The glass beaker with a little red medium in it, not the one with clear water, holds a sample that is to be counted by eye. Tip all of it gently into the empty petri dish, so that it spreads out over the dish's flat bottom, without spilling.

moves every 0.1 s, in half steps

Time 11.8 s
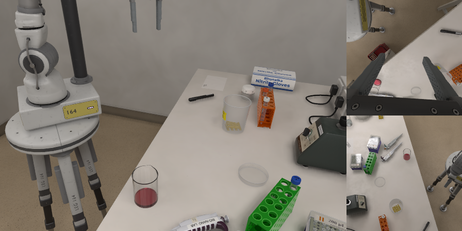C531 R478562497500600500589500546080e397491473

hold
R499502492502502500500
R497506482506504500500
R495516458510510497500
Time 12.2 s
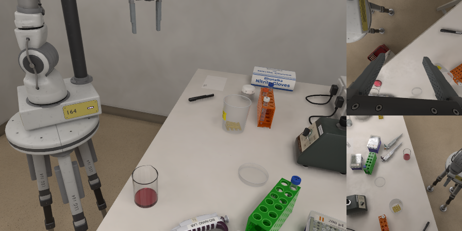C531 R478563495500600503589499545080e396491473

R493526434516516497500
R487534417522522496500
R487540405528526494500
R484544399528526494500
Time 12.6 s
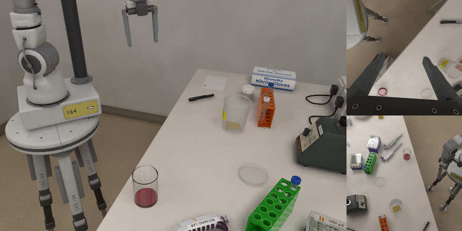C531 R476570478505598518595490529080e389490471

R484546397528528494500
R484546401528526494500
R486546401526526494500
R486546399526526494500
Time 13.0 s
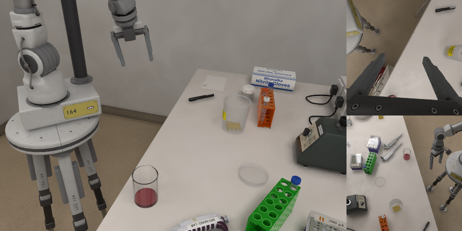C531 R473579458514593535598482509080e390490469

R486548399528528494500
R484548401528526494500
R484550401526526496500
R486550399526526496500
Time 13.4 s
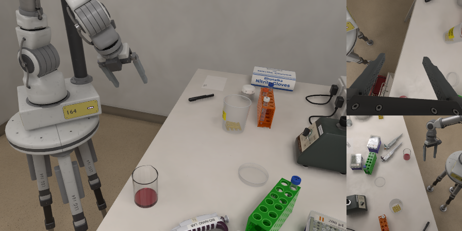C531 R470589438525584548597479487080e401492462

R486550399528528494500
R486552401528528494500
R486552401528526494500
R488552401526526494500e566556401
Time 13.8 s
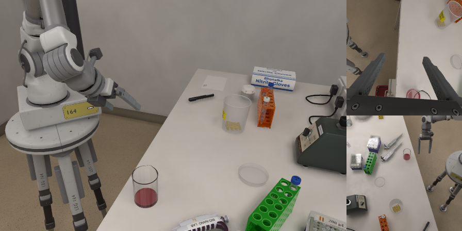C531 R467599418538572558592480465080e416498445

R488552401526526494500
R488554401526526494500
R488556399528528494500
R492556402528528494500
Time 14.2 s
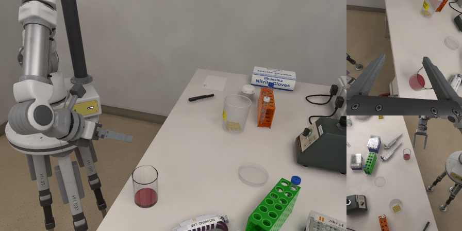C531 R465610398552559562583485446080e425513424

R493558404528528494500
R497560404526526494500
R499564406526526496500
R508564417524524496500
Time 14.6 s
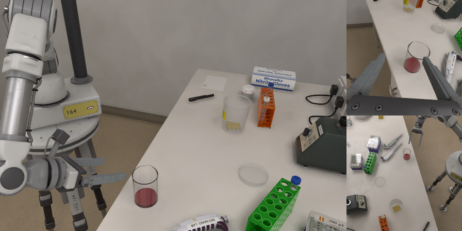C531 R464622379564546561571494430080e425532404

R515560435522522494500e493592440
R521546462516518495500
R521530488510512497500
R516514501506506500500
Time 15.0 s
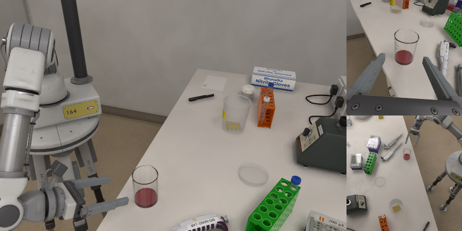C531 R468630372572538559564500423080e424546395

R508506503
hold
hold
hold
R508504505
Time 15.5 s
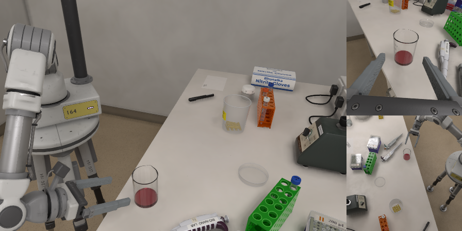C531 R469631372572537559563500422080e424546395

R519510515
R536518529
R551524540
R560530547498498500500
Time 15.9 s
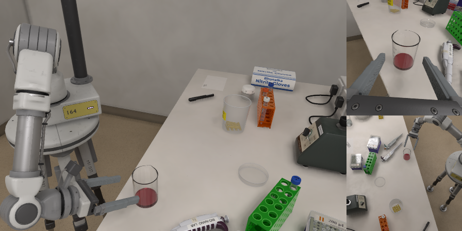C531 R475634377572537559563500423080e428546397

R562532547
R554528544
R545522537e529504516
R530516526e523504512
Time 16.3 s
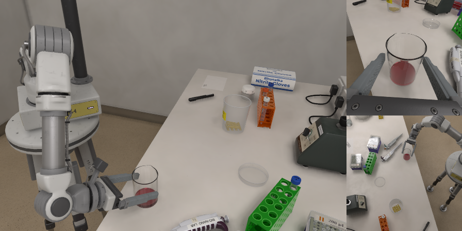C531 R486640386571538559564500423080e434547400

R517510515
R506504506
hold
hold
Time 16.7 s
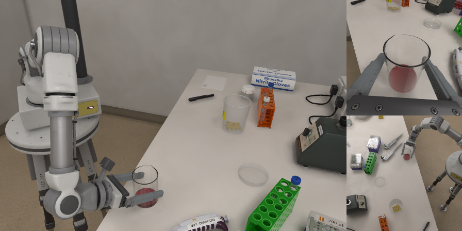C531 R488641388571538559564500423080e436548400

hold
R500500498500500500460
R500500500500500500460
R500500500500500500460
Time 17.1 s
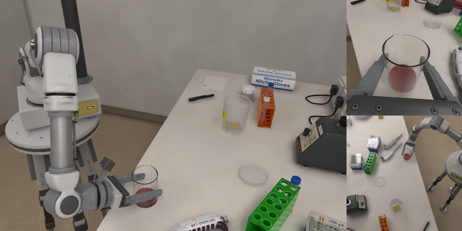C531 R488641388571538559564500423070e435548400

R500500500500500500490
R500500500500500500490
R500500500500500500490
hold
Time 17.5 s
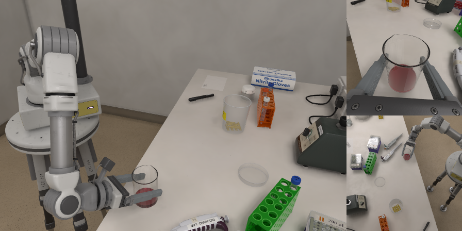C531 R488641388571538559564500423070e435548400

hold
hold
hold
R500494500
R502484500
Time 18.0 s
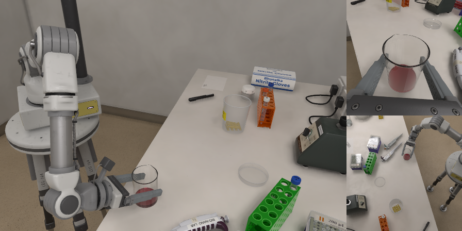C531 R488640388571538559564500423070e435548400

R506464500
R516446501496502502500
R542438505486504505500
R573440506477506510500
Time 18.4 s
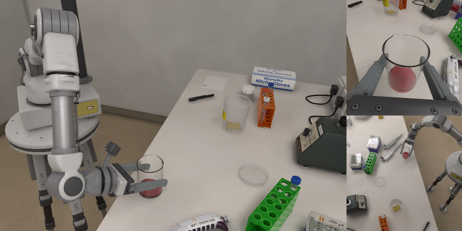C531 R494630388572543555562497422070e435539405

R597458509469508512500e538436577
R605478508467510515500e544454579
R611494509465510515500
R613502507465510513500
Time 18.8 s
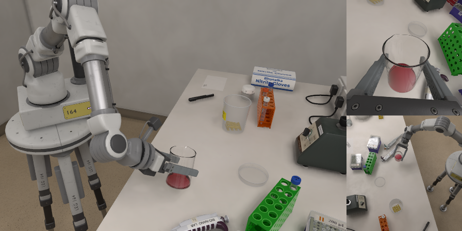C531 R515626390569561539559485421070e444530420

R611510505465512513500
R611514505465512515500
R613518507465512515500
R613520507463510515500e562528569
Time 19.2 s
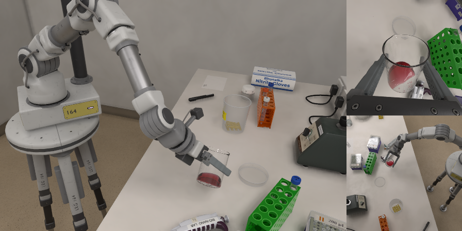C531 R537629392565574518555471422070e453530432

R609524506465510515500e564540569
R603524506467510513500e563550567
R589524503471508510500
R570520503477506508500
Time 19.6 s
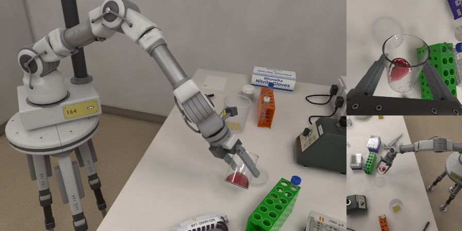C531 R557634393558581498554460426070e465539445

R548516500483506507500
R530510500488504505500
R514504501
hold
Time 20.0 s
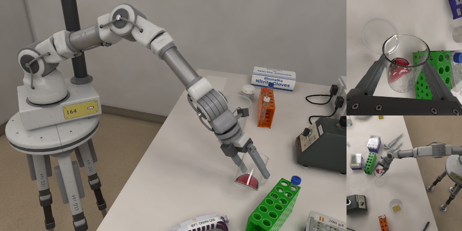C531 R562635393556582491553456428070e469545450

hold
hold
hold
R498502500496500502500
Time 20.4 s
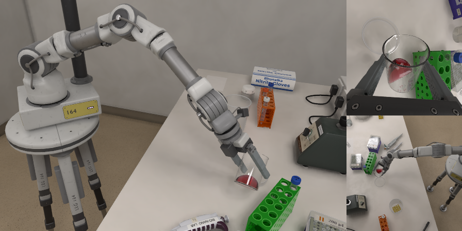C531 R562635393556582491553456428070e469545450

R498506498492500505500
R498512500485500509500
R498514498479500512500
R498514500475500514500
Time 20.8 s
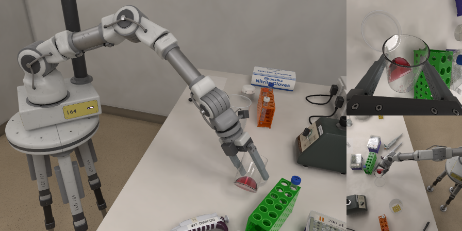C531 R562638393551584482556452433070e471547455

R498512498475500514500
R500508498475500512500
R500506500479500512500
R500504500483500509500
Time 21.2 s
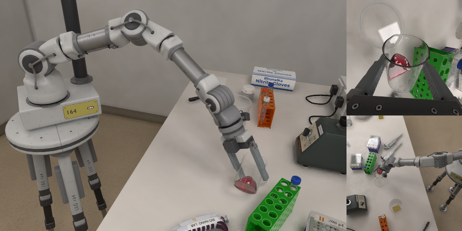C531 R561639393543585469561447441070e474552464

R500504500485500509500
R500502500487500507500
R500500502488500505500
R500500500492500505500
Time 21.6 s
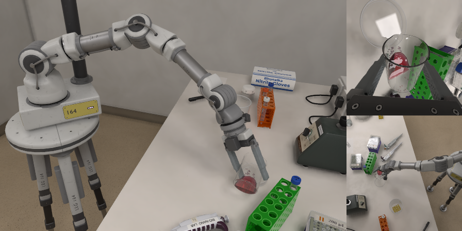C531 R562640393540583462563445445070e476556469

R500498500494500504500
R500500500494500504500
R500500502494500502500
R500500500494500502500
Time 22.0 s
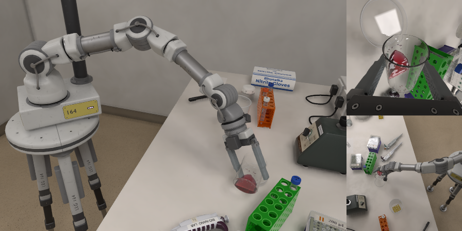C531 R562640393538583458565444448070e476558471

R500498500494500502500
R500500500494500502500
R500500500494500502500
R500500500496500502500
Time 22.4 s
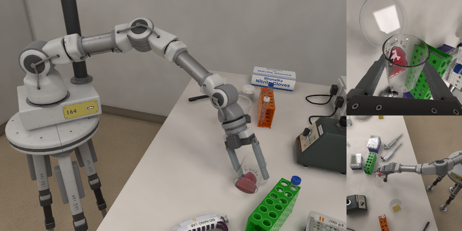C531 R562640393536582455566444450070e477560473

R500500502496500502500
R500498502494500502500
R500500500494500504500
R500498500494500504500
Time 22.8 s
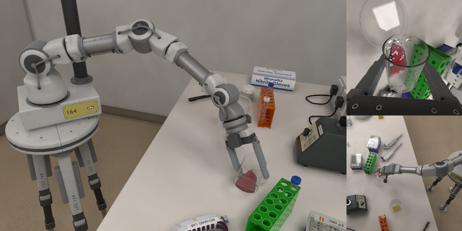C531 R562640393534581453567443452070e477561475

hold
R500500502496500502500
R500500500494500502500
R500500502494500502500
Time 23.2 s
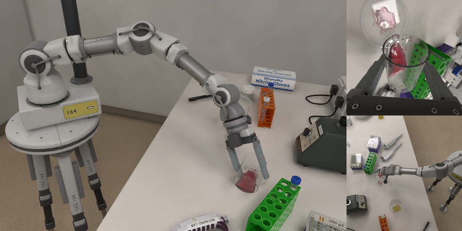C531 R562640393533580450568443454070e477563476

R500498502494500502500
R500498500494502502500
R500500500494500502500
R500500500494500502500
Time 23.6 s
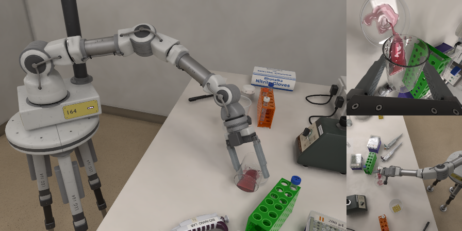C531 R562640393532579447569443456070e478565478

R500500500496500502500
R500500502496500504500
R500500500494500504500
R500500500494500502500
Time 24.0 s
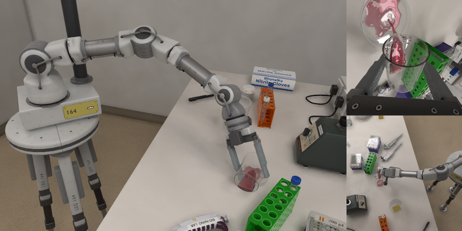C531 R562640393530578444570443457070e478567479

R500500502494500502500
R500498500494500502500
R500498502494500502500
R500500502494500502500
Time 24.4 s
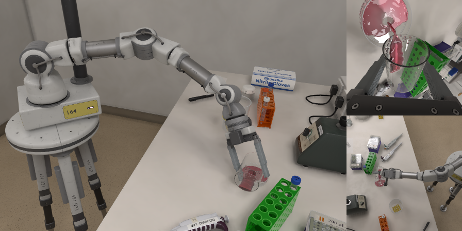C531 R562640394528576442571442460070e478569480

R500500502494500504500
R500500500492500505500
R502498500492500505500
R502498504490500505500
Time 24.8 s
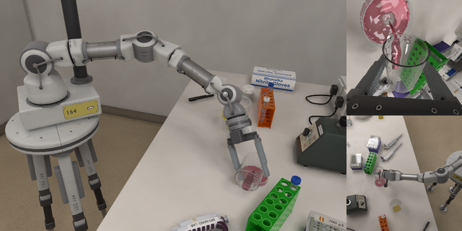C531 R562640394526574438573443462070e478572482

R502498502489500507500
R500498504487500507500
R500496504485500509500
R502494504485500509500
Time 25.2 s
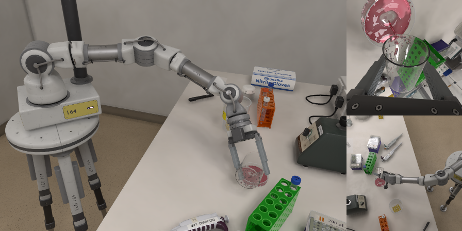C531 R562639395522569431576443468070e478577484

R502494502483500509500
R502492504483500509500
R502492506483500509500
R502492504483500509500
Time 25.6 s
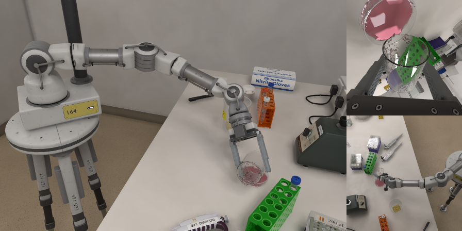C531 R563638395518562423580445474070e478582485

R502494504483500509500
R502494506483500509500
R504494506485500509500
R502494504489500507500
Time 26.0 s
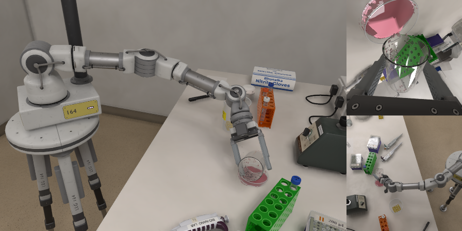C531 R563637396514554417583448480070e478588485

R500496502492500505500
hold
hold
hold
